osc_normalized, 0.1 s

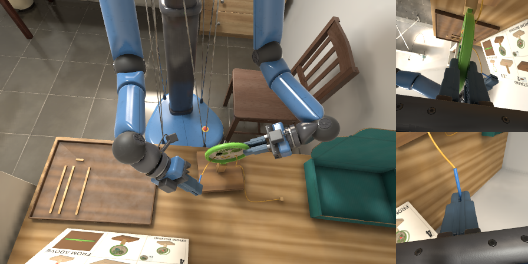R 655 -72 242, 40 67 -63, 6 67 74, 2. L 555 110 226, -8 -86 -50, 100 -9 0, 14. Base. Camera 786 -133 857, -44 14 -89, 19 98 6

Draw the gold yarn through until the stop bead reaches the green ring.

[-0.002, -0.013, 0.016, -0.011, -0.016, -0.014, 1.00, 0.000, 0.000, 0.000, 0.000, 0.000, 0.000, 1.00, 0.000, 0.000, 0.000]
